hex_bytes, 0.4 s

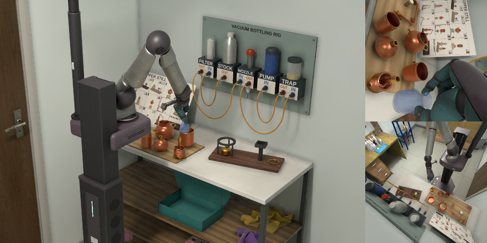R 19 1112 2559, 33 93 14, -39 0 92, 10, tips 15 29 124, 15 63 125, 7 45 63, -10 42 56, -22 42 51. Base. Camera 1354, 0 40 92, 100 -1 0

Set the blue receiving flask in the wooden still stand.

4834BB8888A97F09C7FFF800800800800800800800800800800800800800800800800800800
